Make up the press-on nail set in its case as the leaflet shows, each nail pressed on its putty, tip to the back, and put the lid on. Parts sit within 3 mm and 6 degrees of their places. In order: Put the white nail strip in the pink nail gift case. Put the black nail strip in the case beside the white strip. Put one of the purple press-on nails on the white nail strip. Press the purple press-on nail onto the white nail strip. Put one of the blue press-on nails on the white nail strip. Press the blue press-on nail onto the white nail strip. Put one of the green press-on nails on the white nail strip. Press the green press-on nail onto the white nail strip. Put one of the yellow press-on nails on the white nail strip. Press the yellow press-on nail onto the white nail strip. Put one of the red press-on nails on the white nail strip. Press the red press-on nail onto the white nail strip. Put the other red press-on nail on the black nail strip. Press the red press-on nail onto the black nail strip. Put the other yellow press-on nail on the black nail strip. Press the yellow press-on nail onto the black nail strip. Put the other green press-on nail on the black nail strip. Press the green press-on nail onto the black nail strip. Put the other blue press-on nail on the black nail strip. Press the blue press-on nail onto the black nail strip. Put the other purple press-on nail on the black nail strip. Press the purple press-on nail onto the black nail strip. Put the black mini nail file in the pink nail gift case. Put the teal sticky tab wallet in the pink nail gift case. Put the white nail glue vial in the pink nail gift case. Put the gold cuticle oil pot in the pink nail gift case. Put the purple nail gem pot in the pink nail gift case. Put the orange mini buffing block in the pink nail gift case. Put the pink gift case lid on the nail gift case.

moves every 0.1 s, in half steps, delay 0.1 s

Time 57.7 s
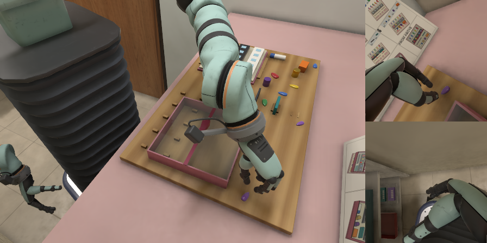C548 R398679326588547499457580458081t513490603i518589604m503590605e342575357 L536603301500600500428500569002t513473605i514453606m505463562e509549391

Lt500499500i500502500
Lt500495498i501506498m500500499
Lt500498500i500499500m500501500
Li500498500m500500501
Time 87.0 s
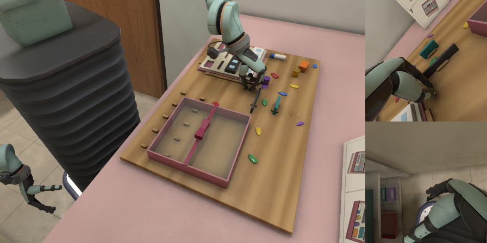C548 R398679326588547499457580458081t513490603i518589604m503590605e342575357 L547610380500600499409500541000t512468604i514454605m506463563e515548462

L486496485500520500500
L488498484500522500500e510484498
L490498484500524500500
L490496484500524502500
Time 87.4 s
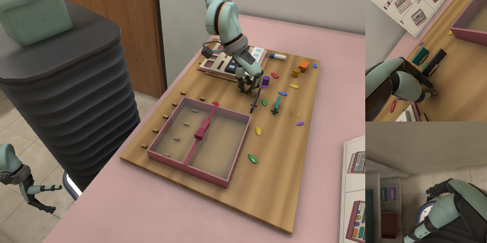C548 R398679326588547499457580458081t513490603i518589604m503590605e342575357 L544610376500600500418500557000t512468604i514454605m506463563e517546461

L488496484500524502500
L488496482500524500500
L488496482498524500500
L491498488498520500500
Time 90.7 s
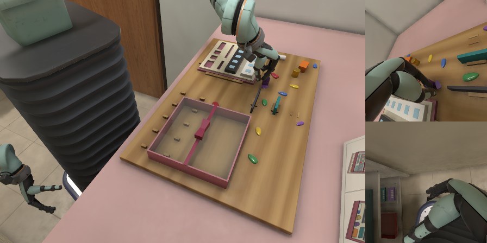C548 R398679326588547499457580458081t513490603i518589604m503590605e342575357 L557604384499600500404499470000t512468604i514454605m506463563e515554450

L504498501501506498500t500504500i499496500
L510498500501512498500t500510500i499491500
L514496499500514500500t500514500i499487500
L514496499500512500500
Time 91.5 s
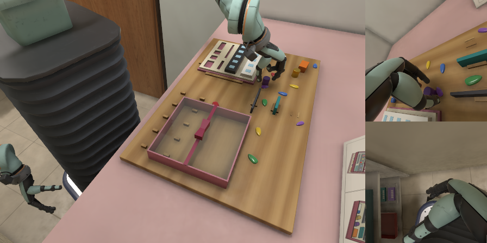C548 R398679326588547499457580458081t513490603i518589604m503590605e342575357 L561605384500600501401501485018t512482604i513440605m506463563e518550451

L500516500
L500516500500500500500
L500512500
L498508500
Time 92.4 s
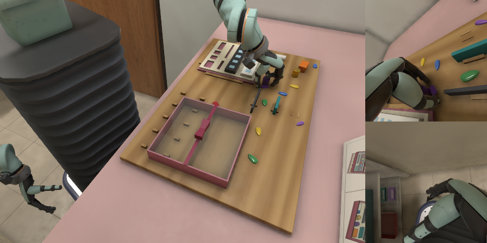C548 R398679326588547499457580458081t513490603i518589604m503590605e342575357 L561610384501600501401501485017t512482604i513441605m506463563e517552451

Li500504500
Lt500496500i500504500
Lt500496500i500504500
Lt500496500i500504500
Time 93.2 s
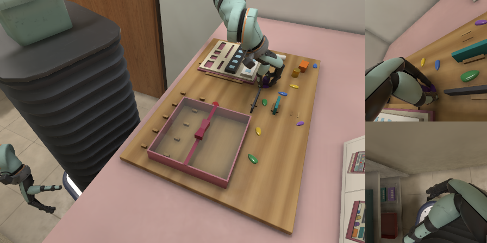C548 R398679326588547499457580458081t513490603i518589604m503590605e342575357 L561610384501600501401501485008t512475605i513447605m506463562e517551451

Lm500500497
hold
hold
hold
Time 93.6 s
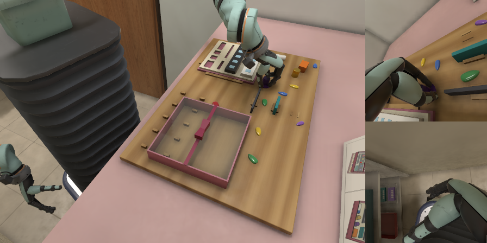C548 R398679326588547499457580458081t513490603i518589604m503590605e342575357 L561610384501600501401501485005t513474604i513449605m506463560e517551451

hold
hold
hold
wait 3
L497500497498510500500
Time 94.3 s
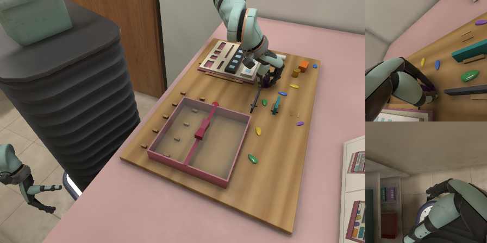C548 R398679326588547499457580458081t513490603i518589604m503590605e342575357 L561610384501600501401501486005t513474604i513449605m506463560e517551451

L492500494499522502500
L488500493499526502500
L487500495500526500500
L485500495500526500500
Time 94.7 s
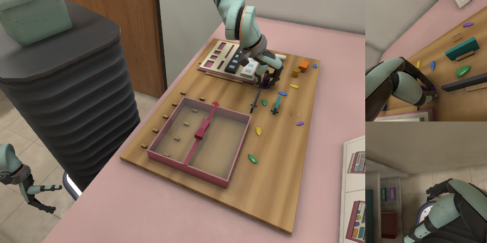C548 R398679326588547499457580458081t513490603i518589604m503590605e342575357 L560610383500600500400500503005t513473604i513449605m506463560e517549454

L483500496500524500500
L481500498500520500500
L482500500500516502500
L482500500499514502500
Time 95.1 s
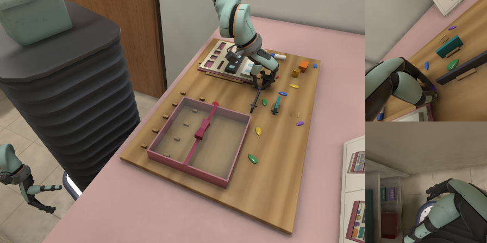C548 R398679326588547499457580458081t513490603i518589604m503590605e342575357 L556610382500600500402500519004t513473604i513449605m506463560e517547457

L482500500498512500500
L488500501500508500500
hold
hold
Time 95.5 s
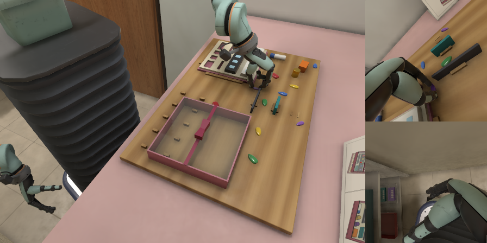C548 R398679326588547499457580458081t513490603i518589604m503590605e342575357 L554610382500600499403500524004t513473604i513449605m506463560e517546459

L490500500500504502500
L482500502502506501500
L480500503
L480500503500502500500
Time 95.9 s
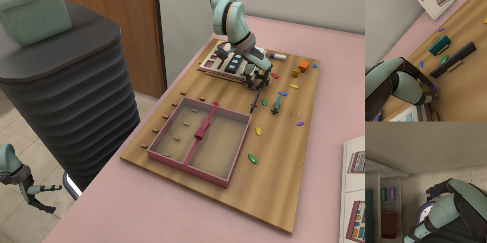C548 R398679326588547499457580458081t513490603i518589604m503590605e342575357 L552610383500600500403500526004t513473604i513448605m506463560e517546460

L480500503
L482500502
L482500500
L481500498500504500500
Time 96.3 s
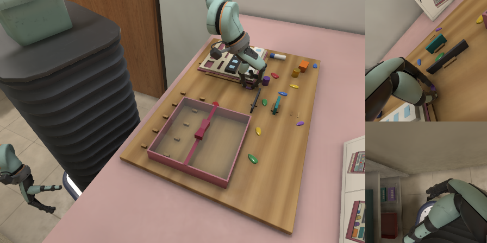C548 R398679326588547499457580458081t513490603i518589604m503590605e342575357 L548610383500600500404500527004t513473604i513449605m506463560e516547461

L483500496500508500500
L484500491500510502500
L485500489502512501500e507494496
L487500487500514500500
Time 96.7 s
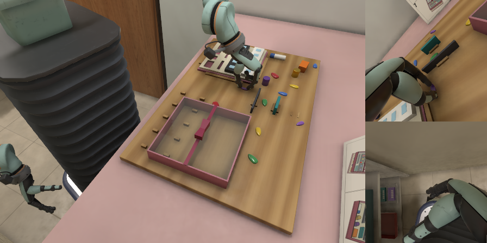C548 R398679326588547499457580458081t513490603i518589604m503590605e342575357 L544610381500600500406500535004t513473604i513449605m506463560e516546461

L489500486500516500500
L489500486500516500500
L490500484500516502500
L490500484500518502500
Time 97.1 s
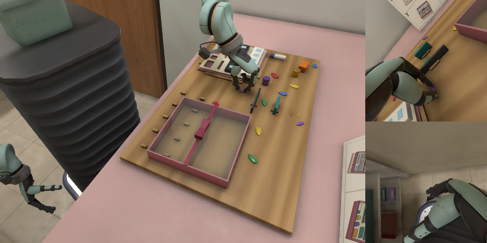C548 R398679326588547499457580458081t513490603i518589604m503590605e342575357 L542610378500600500411500546004t513473604i513449605m506463559e517546461

L490500484500518500500
L490500484500518500500
L490500484500516500500
L491500486500516500500
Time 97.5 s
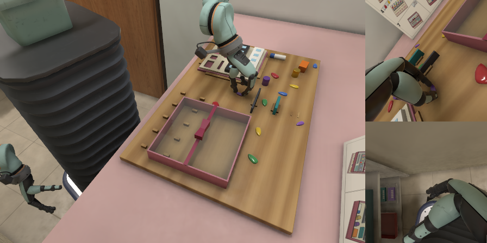C548 R398679326588547499457580458081t513490603i518589604m503590605e342575357 L541610375500600500418500557004t513473604i513449605m506463559e518545460

L492500485500518500500
L492500485500516500500
L493500489500510502500
hold
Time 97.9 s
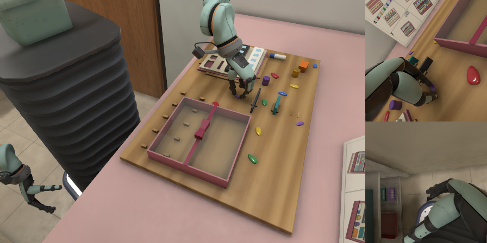C548 R398679326588547499457580458081t513490603i518589604m503590605e342575357 L539610373500600501423499564004t513473604i513449605m506463559e519544459

hold
hold
L500498500
hold
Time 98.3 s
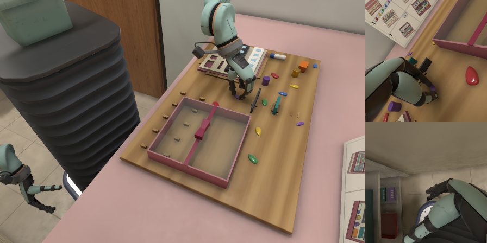C548 R398679326588547499457580458081t513490603i518589604m503590605e342575357 L540609373499600501423499564004t513473604i513449605m506463559e519544459

hold
hold
hold
hold
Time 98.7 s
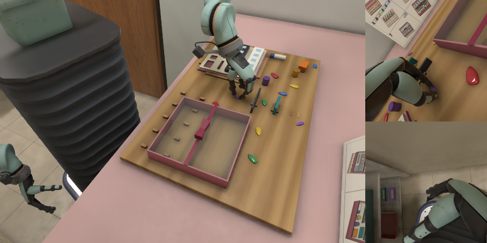C548 R398679326588547499457580458081t513490603i518589604m503590605e342575357 L540609373499600501423499564004t513473604i513449605m506463559e519544459

hold
hold
Li500501500
Lt500499500i500501500
Lt500501500i500499500
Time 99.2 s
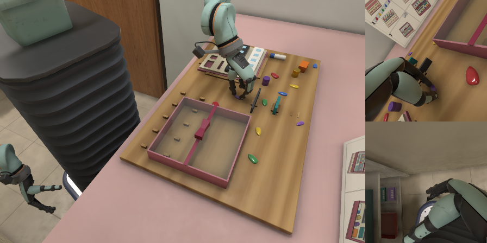C548 R398679326588547499457580458081t513490603i518589604m503590605e342575357 L540609373499600501423499564004t512473604i513449605m506463559e519544459

Lt500502500i500498500
Lt500503500i500497500
Lt500503500i500496500
hold
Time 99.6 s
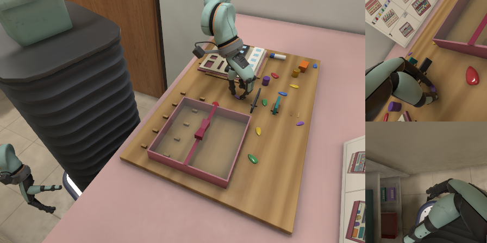C548 R398679326588547499457580458081t513490603i518589604m503590605e342575357 L540610373499600501423499564008t512476604i514447605m506463559e519544459

hold
Li500499500
L498496500i499499500m500500502
L498492499500502500500i499498500
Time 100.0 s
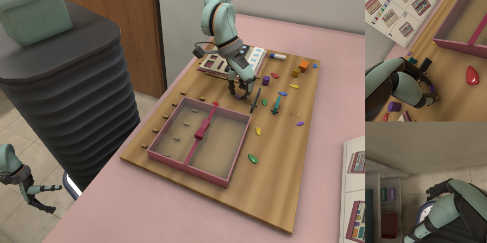C548 R398679326588547499457580458081t513490603i518589604m503590605e342575357 L539609373499600501423499564010t512477604i513445605m506463560e519544459

L498480499500510500500
L500472498500520500500m499500501
L501478498500532500500t500501500
L501490498500544500500m500500501
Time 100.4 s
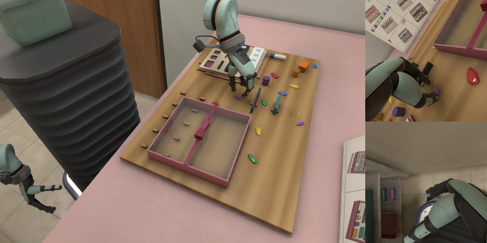C548 R398679326588547499457580458081t513490603i518589604m503590605e342575357 L539606372500600501434499575011t512477604i513443605m505463562e521539460

L501494498498548500500
L501494498498548500500
L501494498500544500500
L500496498500540502500
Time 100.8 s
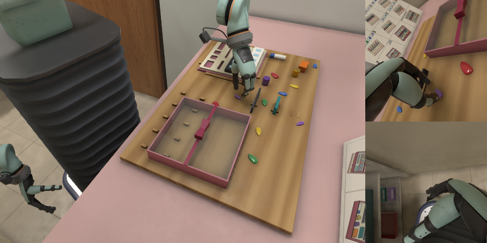C548 R398679326588547499457580458081t513490603i518589604m503590605e342575357 L540605372500600500464500593012t512478604i513443605m506463562e525530460

L500496498500536502500
L501494498500532500500
L500494498500528500500
L500494498500528500500
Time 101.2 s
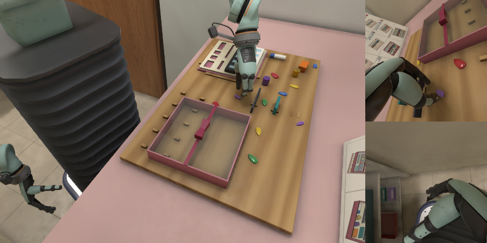C548 R398679326588547499457580458081t513490603i518589604m503590605e342575357 L540605371500600500490500600012t512478604i513443605m506463562e528524457

L500494498500528500500
L500496500500528500500
L500496498500532500500
L499494496500538502500
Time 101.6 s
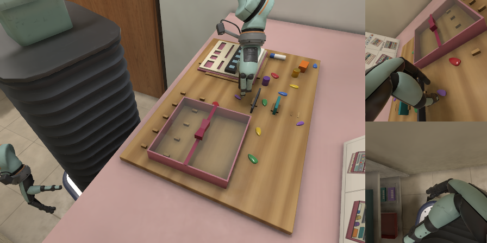C548 R398679326588547499457580458081t513490603i518589604m503590605e342575357 L541604371500600500510500599012t512478604i513443605m506463562e529524454

L499494496500546502500
L501494496500554500500
L501494496500558500500
L499494496500560500500
